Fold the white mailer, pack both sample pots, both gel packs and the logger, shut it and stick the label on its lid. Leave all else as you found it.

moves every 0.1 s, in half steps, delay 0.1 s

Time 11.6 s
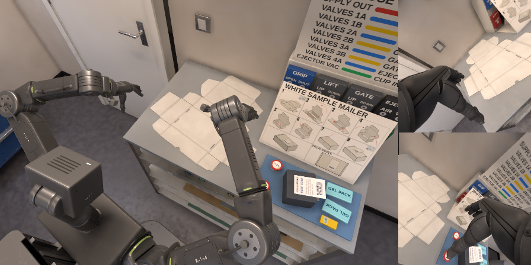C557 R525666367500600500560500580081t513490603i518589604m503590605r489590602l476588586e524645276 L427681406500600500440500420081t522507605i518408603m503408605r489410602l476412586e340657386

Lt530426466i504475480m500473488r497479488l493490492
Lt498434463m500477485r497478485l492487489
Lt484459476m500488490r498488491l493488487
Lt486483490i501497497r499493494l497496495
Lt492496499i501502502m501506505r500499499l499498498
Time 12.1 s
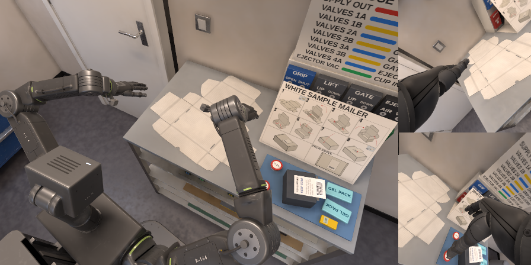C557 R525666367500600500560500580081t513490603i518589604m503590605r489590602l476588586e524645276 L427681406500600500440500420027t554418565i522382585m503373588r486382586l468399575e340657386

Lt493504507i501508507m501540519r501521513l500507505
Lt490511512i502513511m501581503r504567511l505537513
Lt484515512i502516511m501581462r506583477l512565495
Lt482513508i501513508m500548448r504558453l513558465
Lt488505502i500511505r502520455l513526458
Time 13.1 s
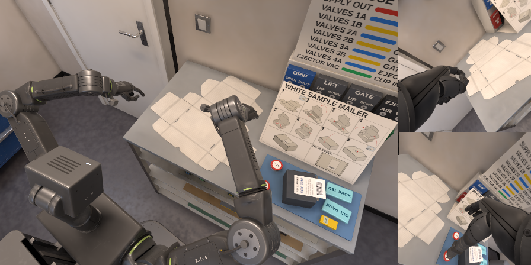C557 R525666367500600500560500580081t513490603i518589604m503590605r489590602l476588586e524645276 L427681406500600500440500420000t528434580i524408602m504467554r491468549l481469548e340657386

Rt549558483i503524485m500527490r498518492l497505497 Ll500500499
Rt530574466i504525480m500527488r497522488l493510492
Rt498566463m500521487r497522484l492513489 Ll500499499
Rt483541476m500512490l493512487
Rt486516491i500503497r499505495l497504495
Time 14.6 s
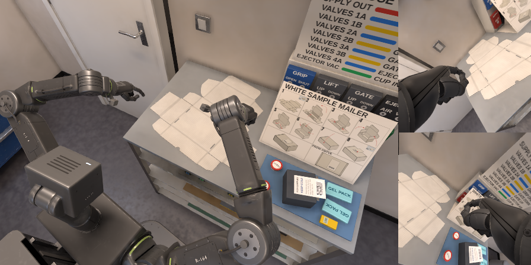C557 R525666367500600500560500580000t528567579i524593602m504534555r492531552l482531548e524645276 L427681406500600500440500420000t528434579i524408602m504466553r491468549l481468546e340657386

Rr500500498 L506500500500504500500
Rr500501499l500500499 L514504503501510498500e510510512
Rr500501499 L523506506503516499500e516518521
L531510509503520497500e521528529
L538514514503524497500e526534533
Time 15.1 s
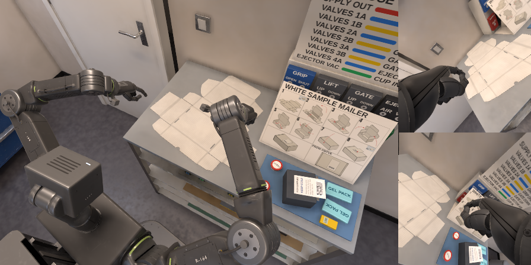C557 R525666367500600500560500580000t528565580i524593602m504533554r492532549l481531546e524645276 L430681406500600500436500423000t528434579i524408602m504466553r491468549l481468546e341658387

L543518518502528494500e527542536
L547522523503530491500e529554538
L547526530504532489500e528566540
L544530537503532486500e525572537
L539536544504530484500e522582534
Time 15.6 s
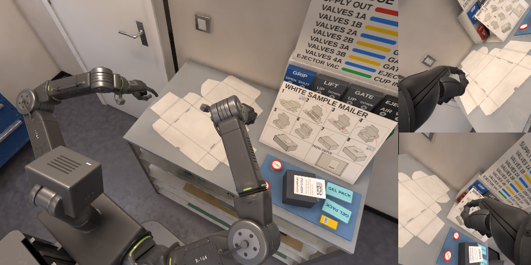C557 R525666367500600500560500580000t528565580i524593602m504533554r492532549l481531546e524645276 L439685411505600502422505438000t528434579i524407602m504466553r491468549l481468546e346666394

L532542552504526482500e518586528
L521548559506522483500e513592522
L511552564508516484500e507594515
Re500500500 L498556570508512484500e500596506
Re499498502 L488562572509506486500e494592500
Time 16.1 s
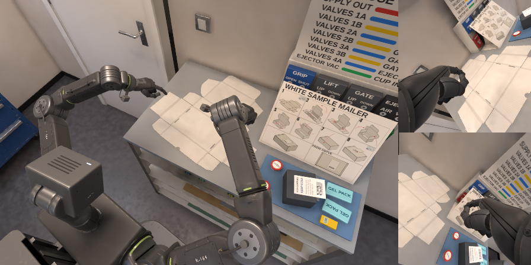C557 R525666367500600500560500580000t528565580i524593602m504533554r492532549l481531546e524645276 L445694422516599503414515452000t528434579i524407602m504466553r491468549l481468546e349683399

L477564575509502488500e489584494
L468566571509500493500e487578489
L463564567508498495500e484570486
L459558560510496497500e485560484
L461552549507494498500e483550483
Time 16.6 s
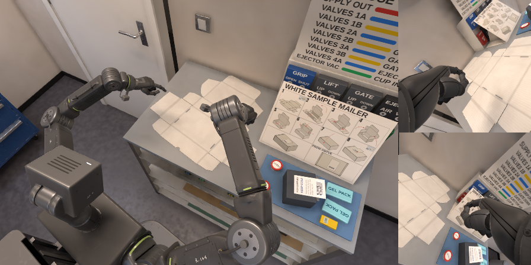C557 R525666367500600500560500580000t528565580i524593602m504533554r492532549l481531546e524645276 L440706437523597508414524454000t528434579i524407602m504466553r491468549l481468546e347699398

L464542540506494500500e488536487
L471532528e493526491
L480520518504498501500e496516494
Le501510498
hold
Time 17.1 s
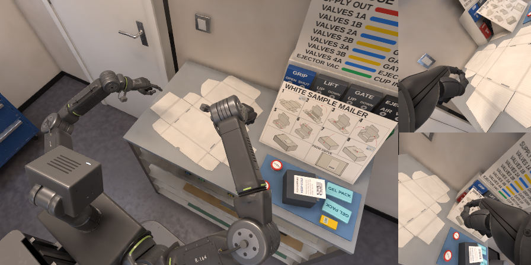C557 R525666367500600500560500580000t528565580i524593602m504533554r492532549l481531546e524645276 L434714444523597512416526453000t528434579i524407602m504466553r491468549l481468546e344706395

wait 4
L499498496
L500496494
hold
hold
hold
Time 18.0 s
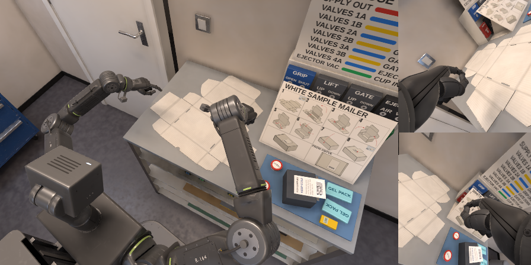C557 R525666367500600500560500580000t528565580i524593602m504533554r492532549l481531546e524645276 L434714444522597512416525453000t528434579i524407602m504466553r491468549l481468546e344706395

hold
R496500499501500503500
R487502506507500511500
R468508518516502527500
R442510532526504550500e513518505
R413506545535508579500e516524504
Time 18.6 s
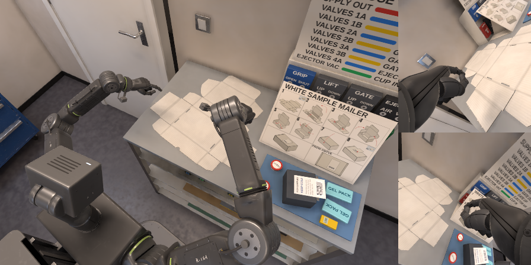C557 R522667369492600504560501580000t528565580i524593602m504533554r492532549l481531546e525645277 L434714444522597512416526453000t528434579i524407602m504466553r491468549l481468546e344706395

R389490553542514607500e520530503
R375464557544524637500e525540503
R376432555541532668500e530550500
R395394549534542700500e533558497
R429368542519546726500e535566498
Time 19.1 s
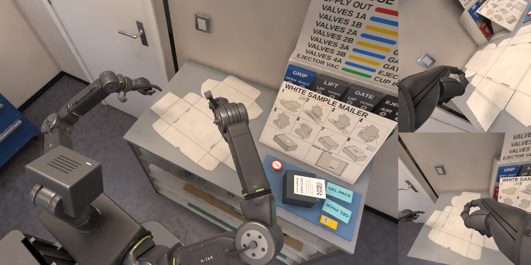C557 R498661381426559533558530575000t528565580i524593602m504533554r492532549l482531546e528651277 L434714444522597512416525453000t528434579i524407602m504466553r491468549l481468546e344706395

R475360540503548748500
R522382540483542762500
R561426542467534771500
R590486544454526777500
R608554542447520779500e523608530
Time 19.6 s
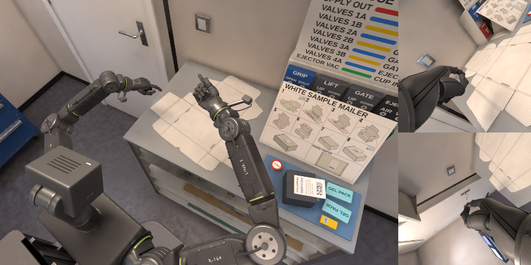C557 R496634391457433561474573563000t528565580i524592602m504533554r492532549l481531546e534664278 L434714444522597512416525453000t528434579i524407602m504466553r491468549l481468546e344706395

R612618532444518776500e518612528
R603670516446522770500e514612520
R587706494446530757500
R565724468446540740500
R539726446448548717500
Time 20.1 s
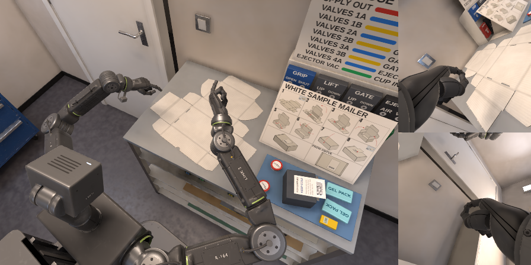C557 R520661396564497577425474561000t528565580i524592602m504533554r492532549l481531546e538684282 L434714444522597512416526453000t528434579i524407602m504466553r491468549l481468546e344706395

R513714428448556690500
R492690418449558662500
R478662415451556633500
R472630419457550606500
R474598431464542581500
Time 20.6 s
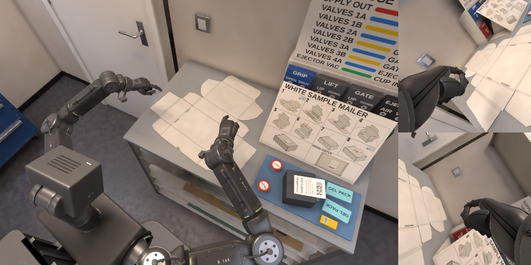C557 R521702382532585542506454588000t528565580i524592602m504533554r492532549l482531546e538699279 L434714444522597512416525453000t528434579i524407602m504466553r491468549l481468546e344706395

R479566448471532555500
R487538465481520534500
R492518480
hold
hold
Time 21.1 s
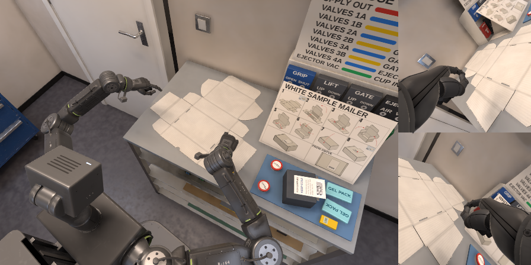C557 R517714373509596525534473590000t528565580i524592602m504533554r492532549l481531546e538703277 L434714444522597512416525453000t528434579i524407602m504466553r491468549l481468546e344706395

R499500497
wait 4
R499498496
hold
hold
hold
R524526517497502501500e501492503 L516530525501496498500
R548556539496506501500e498502512 L532560552503494499500
R569580555493508502500e494512523 L545588574503492497500
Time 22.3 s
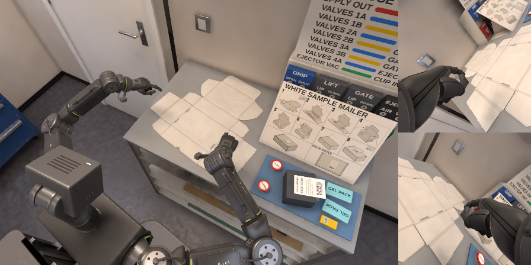C557 R517715373509597524534474590000t528565580i524592602m504533554r492532549l482531546e538702277 L434714445523597512416526453000t528434579i524407602m504466553r491468549l481468546e344707395

R577592562493508502500 L553598583503492497500
R579596563493508502500 L552602585503492497500
R577596562495508502500 L553600583503492497500
R577594562495508502500 L553600583505490498500
R574590559495508502500 L551596581505490498500
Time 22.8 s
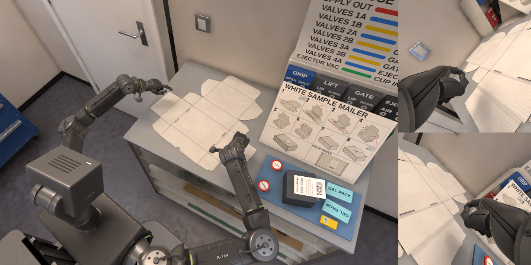C557 R531732385508598518539480590000t528565580i524592602m504533554r492532549l482531546e536706283 L444733461524596514419528449000t528434579i524407602m504466553r491468549l481468546e358715398

R554566543 L538572559
R532540522498504499500
hold
hold
hold
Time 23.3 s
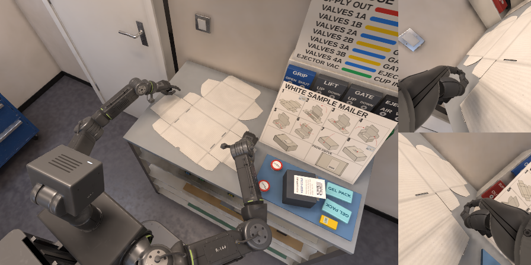C557 R542744393507599515542483589000t528565580i524592602m504533554r492532549l482531546e533710290 L451746472524596516421529446000t528434579i524407602m504466553r491468549l481468546e370719399

R500500500
hold
hold
hold
R498496499
hold
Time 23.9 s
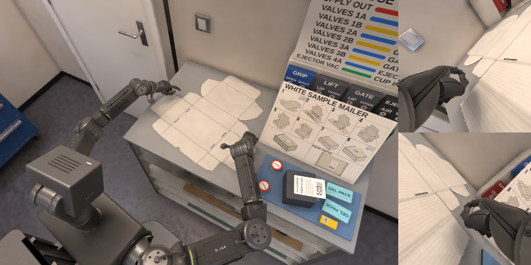C557 R541744394508599515543483589000t528565580i524592602m504533554r492532549l482531546e533710290 L451746472524596517421530446000t528434579i524407602m504466553r491468549l481468546e370720399

R500498500
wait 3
R499518497 L501518498
R499536497 L501536498
R499550497 L501550498499500502500
R499554497 L499552497
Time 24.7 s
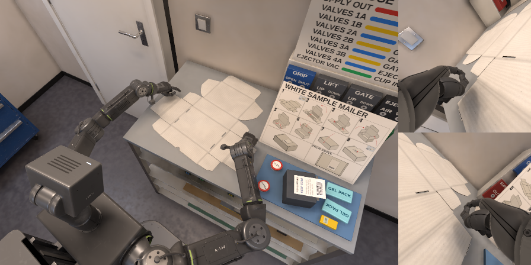C557 R542747394508599515543483589000t528565580i524592602m504533554r492532549l481531546e533711290 L451749472524596517421530446000t528434579i524407602m504466553r491468549l481468546e371720399

R499546497 L499546497
R499538496 L497536497
R498524495 L497524497
hold
R499506497i501500500
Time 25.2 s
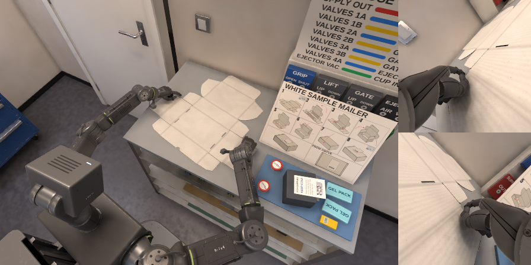C557 R541755394508598516543482589000t528565580i524594602m504533554r492532549l482531546e532715290 L451757472524596517421529446000t528434579i524406601m504466553r491468549l481468546e372723398

R500506500497500501500i500498500 Li500503501
R500504500i500497501
Li499504502
Ri500496501
L501502498i499505502
R494500493495500502500i500495502 L496500492496500505500
R488498485492500504500i500496502 L488498485495500509500i500506502
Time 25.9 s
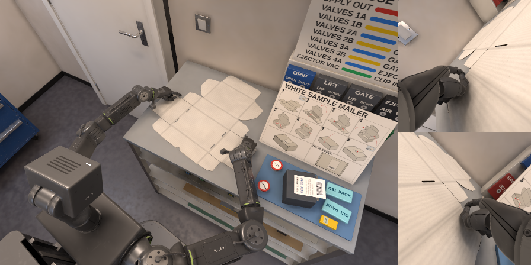C557 R541755394507598516543483589000t528565580i524594601m504533554r492532549l482531546e531716290 L451757472524595517421530446000t528434579i524405601m504466553r491468549l481468546e372724397

R484496479490498505500 L480494473491498514500i500507502
R481494476487496506500 L473492463489496517500i500508503
R479492471485494505500i500493503 L466488453486494520500
R477492468483494506500 L460488445482494525500i500508503
R477492464483492506500i500492503 L456486439479492529500i500509503
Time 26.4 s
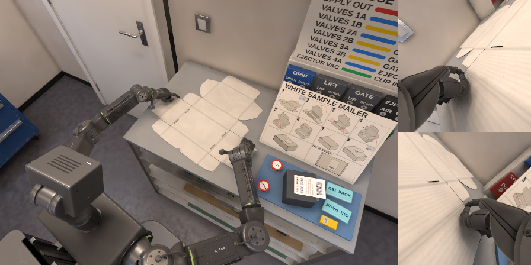C557 R539754390505599510542489590000t528565580i524595601m504533554r492532549l482531546e532715289 L447755467517598513420521443000t528434579i524406601m504466553r491468549l481468546e367722398

R474492461482492508500i500492503 L452486433478492530500
R473496458485490505500i500492503 L448490426481492523500
R470498455490490505500i500492503 L443496422488490515500i500509503
R468500454493488502500 L440500419493490508500e418482479
R467502452496488501500 L439502416496490505500i500509503
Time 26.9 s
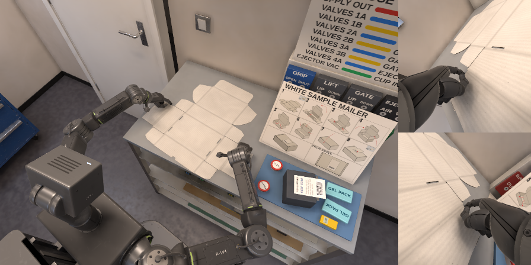C557 R534753383501600502537498593000t528565580i524594602m504533554r492532549l482531546e534713285 L438753454502600502422503437000t528434579i524407602m504466553r491468549l481468546e358719397

R465502451497488501500 L440504414497490503500
R467504452497490501500i500493502 L442504415497490503500
R468504454497490501500 L445504418497492503500
R467504456497490501500i500493502 L447504419497492503500
R470504459497490501500i500492502 L449504424497492503500
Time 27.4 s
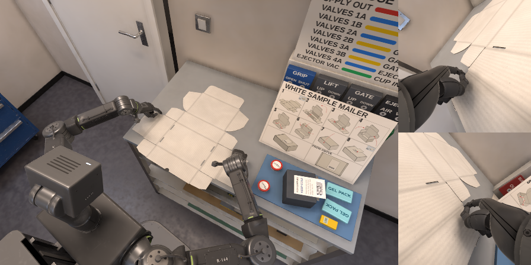C557 R528753374501600501531499595000t528565580i524593602m504533554r492532549l482531546e536713277 L427753439501600502427502432000t528434579i524408602m504466553r491468549l481468546e341714391

R471504462497490501500 L453504430495492502500
R474504465497492501500 L459504438497494503500
R479504471497492501500 L464504446497494503500
R484504479 L476504461
hold
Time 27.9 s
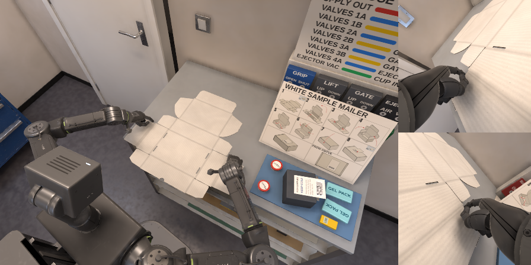C557 R523753368501600502525498597000t528565580i524592602m504533554r492532549l482531546e537713271 L418753426501600502431502428000t528434579i524408602m504466553r491468549l481468546e329705385

hold
Li499508502
hold
hold
R499486497 L498484499
R498468499 L499466502497502501500
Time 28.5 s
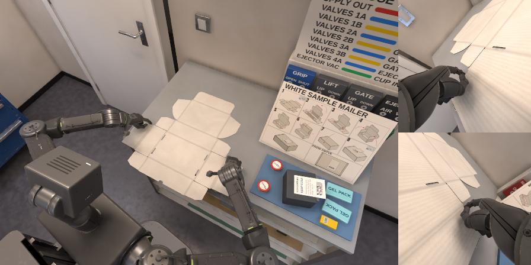C557 R522752366500600502524498597000t528565580i524592602m504533554r492532549l482531546e537713270 L417753424501600502431502427000t528434579i524408602m504466553r491468549l481468546e328703385

R485454499497494501500e507474511 L501454515501508498500i500507502
R467450498499486502500i500502500e507474511 L502454530503518491500i500498500
R437466492501476504500i500506499 L502470546505526485500i500494498
R413482487504466508500i500506498 L501486556509534480500i500493498
R397494484505460508500 L501498560510538478500
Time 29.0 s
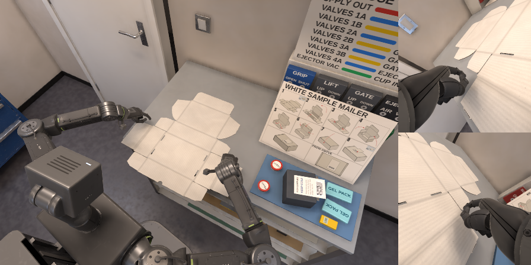C557 R516745366499600501516499599000t528565580i524590603m504533554r492532549l482531546e538709272 L417746429505600502425505435000t528434579i524411603m504466553r491468549l481468546e327701385

R392500482505458510500 L500504564511540476500
R388502480505458510500 L502506565511538476500
R388504480505458510500 L501506566513538477500
R385504482505458510500 L501506568513538475500
R387504482505456510500 L501506568513540475500
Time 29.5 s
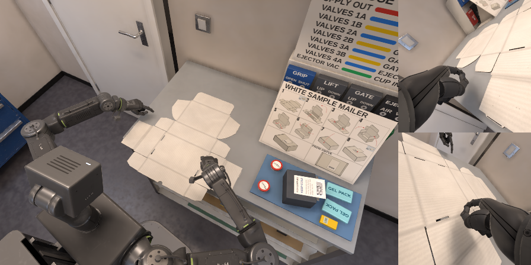C557 R494745363493600503488496599000t528565580i524592602m504533554r492532549l481531546e537712273 L418747442521598505412521458000t528434579i524408602m504466553r491468549l481468546e329704385

R387504482505456510500 L501506566513540475500
R388506480505458510500 L502506565513540477500
R388506480505458510500 L504506565513540477500
R394504481505460510500 L503506561513538477500
R422502486504470508500 L504504542509528482500
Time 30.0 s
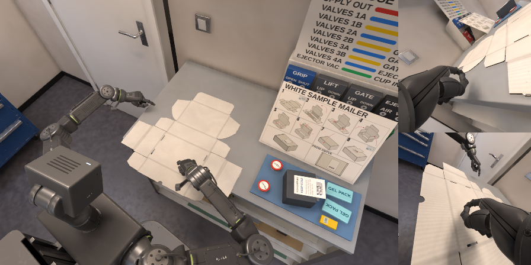C557 R472747360486599503461492592000t528565580i524592602m504533554r492532549l482531546e534716279 L419748456538592504409538484000t528434579i524408602m504466553r491468549l481468546e340716390

R455500490 L505502521506516489500
hold
hold
hold
hold
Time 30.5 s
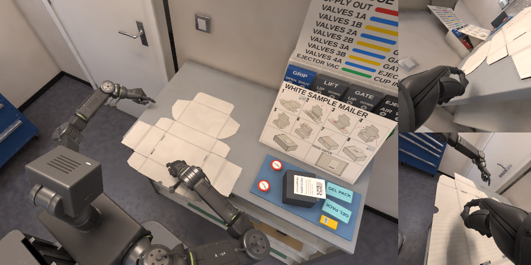C557 R464747359483599502452490587000t528565580i524592602m504533554r492532549l482531546e533718283 L420748460544590503411544494000t528434579i524408602m504466553r491468549l481468546e349720393

Li495498500
Li497483491
Li499486492
hold
R501500498 Li501492493
Li501490491
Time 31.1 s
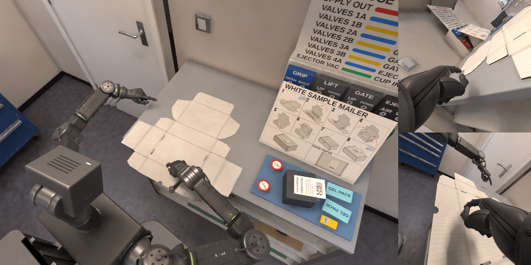C557 R464747359483599502452490587000t528565580i524592602m504533554r492532549l482531546e533718283 L420749460544590503411544494000t528434579i521393595m504466553r491468549l481468546e349720393

Li501489490
Li501492492
Li500496495
hold
hold
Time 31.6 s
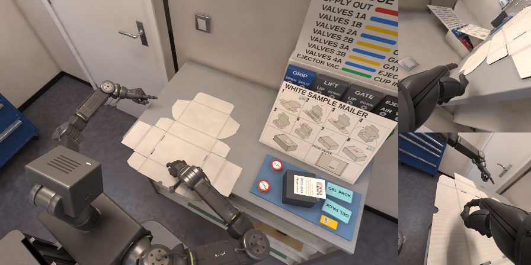C557 R464747359483599502452490587000t528565580i524592602m504533554r492532549l482531546e533718283 L420749460544590503411544494000t528434579i523380582m504466553r491468549l481468546e349720393

R500514494 L508504496501502498500
R501528492 L517510495501504498500
R502538490 L523516496501506496500
R501536492 L525518496499506496500
R500532494 L527518497499506496500
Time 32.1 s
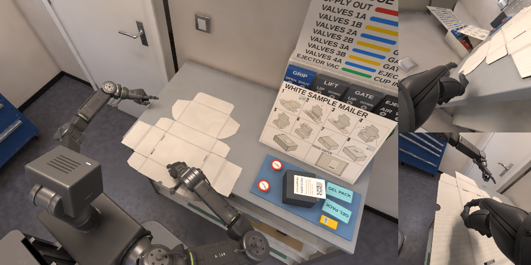C557 R464750358483598502452490587000t528565580i524592602m504533554r492532549l482531546e532720282 L421750460545589502411545496000t528434579i522380581m504466553r491468549l481468546e351721393

R499526496 L527518497499506496500
R501520498 L527518495502506494500
R501518498 L527518495502506494500
R500514500 L527518495500506494500
R500510500i499499501 L531518496499506496500
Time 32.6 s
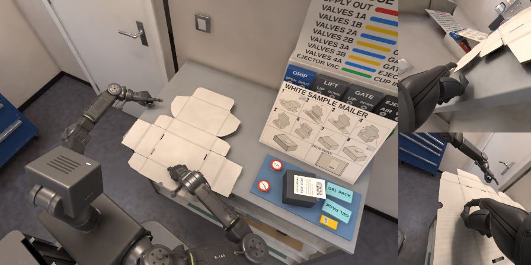C557 R464755358483598503452489587000t528565580i525593601m504533554r492532549l482531546e532722280 L427754459548587500413548500000t528434579i522380581m504466553r491468549l481468546e357724394

L550514491
Ri499499501 L572508484501504498500e542504509
L589506477
L596504476500504500500
L592502476
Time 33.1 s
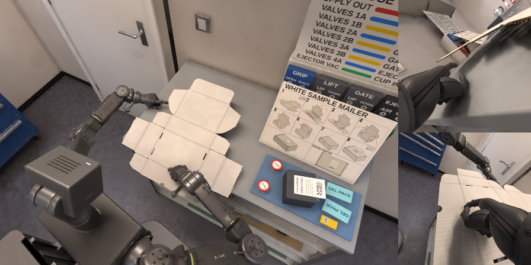C557 R464756358483598503452489587000t528565580i524593602m504533554r492532549l482531546e531723280 L438757458550586498414550503000t528434579i522380581m504466553r491468549l481468546e364725395

L585500478
L578498479
L569498480
R499498497 L548498486
R499492497 L527498491
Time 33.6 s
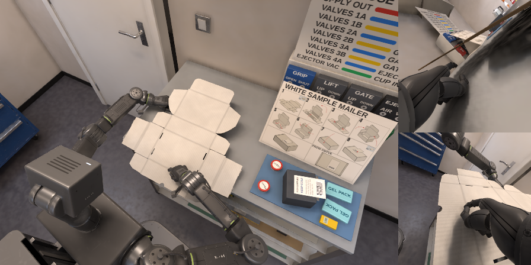C557 R464756358483598503452489587000t528565580i524593602m504533554r492532549l482531546e531723280 L454757454550587497414550504000t528434579i522380581m504466553r491468549l481468546e373727396

R498484495
R498474495
R492456497500502500500i500499500e508478514 L501498498
R487440506503506503500
R479442535508516507500
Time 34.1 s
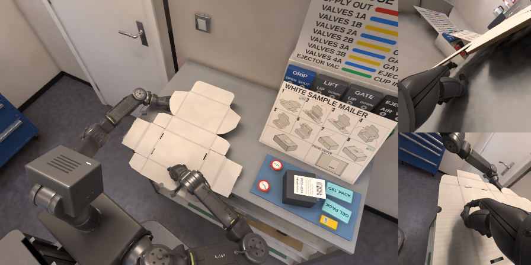C557 R464753357483598502452489587000t528565580i524592602m504533554r492532549l482531546e532721280 L458757453550586497414550504000t528434579i522380581m504466553r491468549l481468546e375727396

R470454564511526510500i500501500
R466468588514534514500
R464474598515538516500
R463478601517540517500
R463482601517542517500
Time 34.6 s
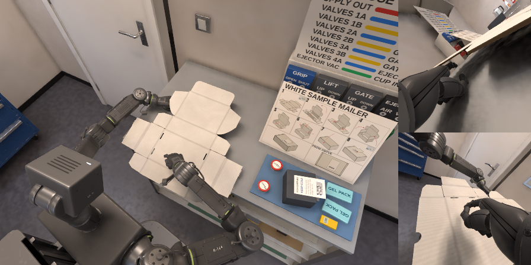C557 R458744370477597512468481593000t528565580i524593602m504533554r492532549l482531546e528723291 L458757453550586497414550504000t528434579i522380581m504466553r491468549l481468546e375727396

R466498592516538514500
R472518577515532512500
R481540551510522508500
R489556526
R495556509e485530488
